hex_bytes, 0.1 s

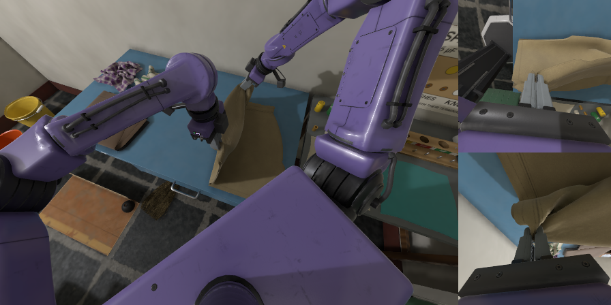R 66 475 570, -41 86 30, -38 14 -92, 9. L -37 407 247, 13 99 -5, 38 0 92, 4. Base. Head -35 62. Camera 1432, 0 88 47, 100 0 0

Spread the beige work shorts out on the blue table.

7A18158327E87FC7DEF3C8377EE7F87F98017E3FC27ED8007D8800800
